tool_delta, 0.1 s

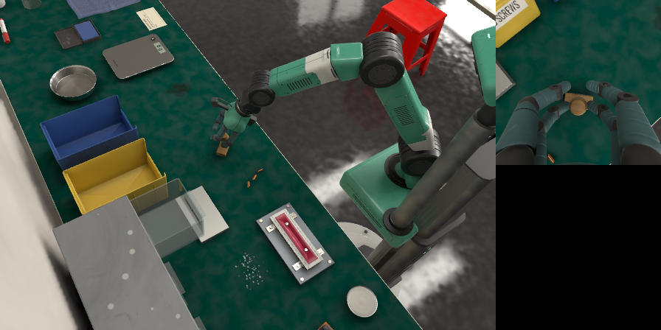R -11 1023 784, -43 90 5, 12 0 99, 22, tips 18 -18 146, 18 20 146, -18 20 147, -18 -22 147. Camera 1096, 6 83 55, 100 -7 0

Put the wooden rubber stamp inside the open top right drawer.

R500500500500500500492t500504500i500495500m500501500r500499500
